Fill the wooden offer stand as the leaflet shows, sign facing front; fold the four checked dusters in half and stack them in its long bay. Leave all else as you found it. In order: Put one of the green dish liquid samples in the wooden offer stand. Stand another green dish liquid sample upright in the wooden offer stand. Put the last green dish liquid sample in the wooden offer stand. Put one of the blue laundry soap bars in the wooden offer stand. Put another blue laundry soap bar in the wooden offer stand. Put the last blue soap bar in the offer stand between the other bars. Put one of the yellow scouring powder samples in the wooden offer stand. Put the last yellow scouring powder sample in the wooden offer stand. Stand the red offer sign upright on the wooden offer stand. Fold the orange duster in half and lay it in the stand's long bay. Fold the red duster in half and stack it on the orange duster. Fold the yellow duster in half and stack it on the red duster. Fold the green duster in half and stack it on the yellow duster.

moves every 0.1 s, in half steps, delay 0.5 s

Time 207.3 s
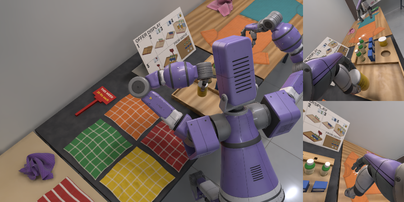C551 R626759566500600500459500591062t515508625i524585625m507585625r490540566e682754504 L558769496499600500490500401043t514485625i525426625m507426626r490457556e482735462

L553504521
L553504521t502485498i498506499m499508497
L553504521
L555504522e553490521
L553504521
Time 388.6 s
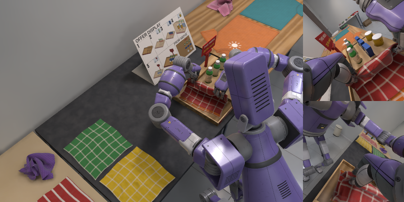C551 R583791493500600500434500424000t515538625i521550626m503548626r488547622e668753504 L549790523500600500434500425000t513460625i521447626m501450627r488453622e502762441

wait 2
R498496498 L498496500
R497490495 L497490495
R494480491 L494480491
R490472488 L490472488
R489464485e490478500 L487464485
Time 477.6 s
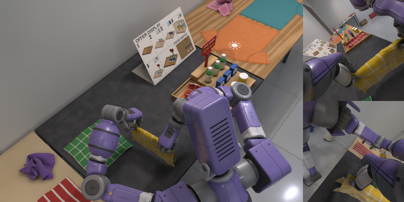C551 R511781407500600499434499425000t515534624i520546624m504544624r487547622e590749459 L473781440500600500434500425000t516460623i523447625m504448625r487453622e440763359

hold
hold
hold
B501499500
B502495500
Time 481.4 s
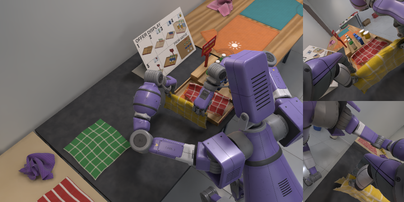C551 R553781457500600499435499424000t515534624i520546624m504544624r487547622e631749510 L515781490500600500435500424000t516460623i523447625m504448625r487453622e482763409

hold
hold
hold
hold
hold
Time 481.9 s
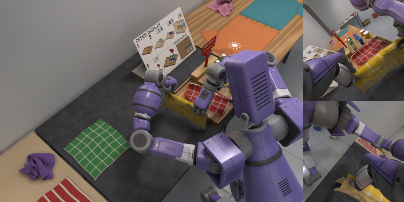C551 R553781457500600500435499424000t515534624i520546624m504544624r487547622e631749510 L515781490500600500435500424000t516460623i523447625m504448625r487453622e482763409

hold
R504502503 L504502503
R507504507 L507504507
R511510515 L513510515
R516514520 L518514520
R521516525 L521516525
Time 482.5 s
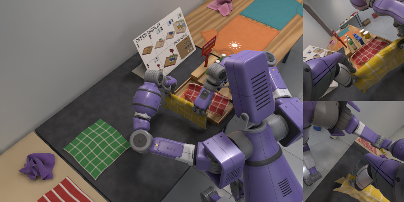C551 R553781457500600499435499424000t515534624i520546624m504544624r487547622e631749510 L515781490500600500435500424000t516460623i523447625m504448625r487453622e482763409

R527518528 L523518527
R526518530500502500500 L526520530500502500500
R525518530 L526520530
R525518528 L523518527
R523518525502500498500e533508501 L521516527
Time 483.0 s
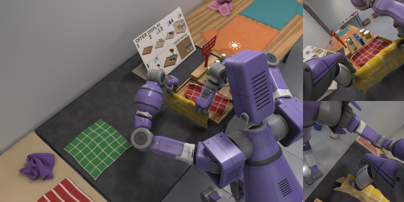C551 R556784461500600499435499424000t515534624i520546624m504544624r487547622e634751511 L518783494500600500435500424000t516460623i523447625m504448625r487453622e483764411

R521516525e531504498 L523514525e511502525
R521514525 L521514525e512498523
R521514525 L521512525
R521516525 L521514525
R521514525 L522514523
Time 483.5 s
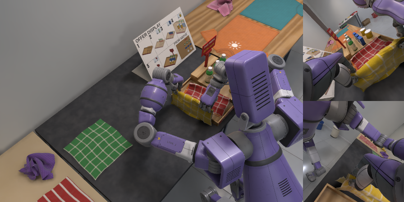C551 R563789469500600500434499425000t515534624i520546624m504544624r487547622e644756512 L525788502500600500434500425000t516460623i523447625m504448625r487453622e486766419

R522514523 L522514523
R520514522 L520512522
R520514522 L520512522
R518512522 L518510522
R518510520 L518510520
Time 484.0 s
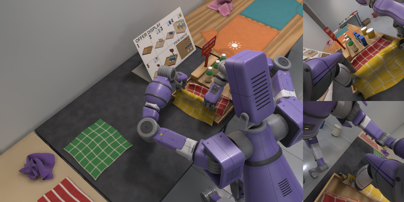C551 R569793476500600500434500425000t515534624i520546624m504544624r487547622e652759511 L531792508500600500434500425000t516460623i523447625m504448625r487453622e490767426

R518510520 L516510520
R516512520 L516508520
R516512520 L518508520
R517510518e522498494 L517508518
R517508518 L515506517
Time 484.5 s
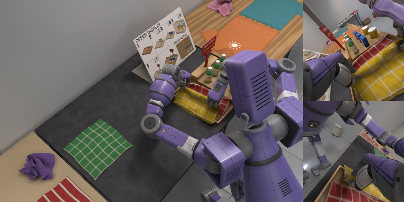C551 R574796482500600500434500425000t515534624i520546624m504544624r487547622e659762510 L536795515500600500434500425000t516460623i523447625m504448625r487453622e494768432

R515506517 L515506517
R515508517 L515506517
R513506515 L513506515
R513506515 L513504515
R513506515 L513504515
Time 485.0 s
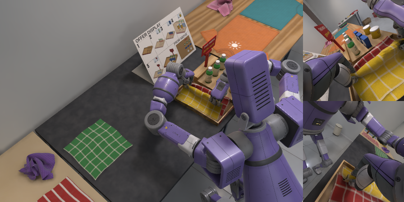C551 R579799487500600500434500425000t515534624i520546624m504544624r487547622e664763509 L541798519500600500434500425000t516460623i523447625m504448625r487453622e498769437

R513506515 L513504515
R512506513 L510504512
R507504507 L507502507
R503502505 L505502505
hold
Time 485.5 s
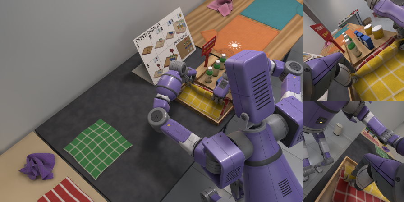C551 R583801491500600500434500425000t515534624i520546624m504544624r487547622e668764507 L544799524500600500434500425000t516460623i523447625m504448625r487453622e501769441

hold
hold
hold
Rt502518494i499491496m500499499r500502500 Lt501483493i497511495m500504498r500498500
Rt501507497i501504500m500510501r500511501 Lt500496498i498501499m500496500r500492500
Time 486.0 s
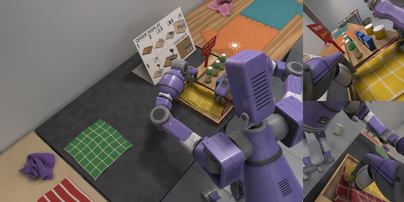C551 R585802494500600500434500425000t515534624i520546624m504544624r487547622e670765507 L547800527500600500434500425000t516460623i523447625m504448625r487453622e504769443

Rt501495500i501517502m500519502r500515500 Lt499508501i499490500m500488501r499480502
Rt501491501i502521501m500523502r500515500 Lt499513501i500487500m500486501r500486500
Rt501488501i501519500m500515500r501508499 Lt499514501i500487500m500489500
Rt500494501i500509500m500507500r500508500 Lt500508501i500494500m500495500r501496498
Ri500502500 Lt500502500
Rr500504500
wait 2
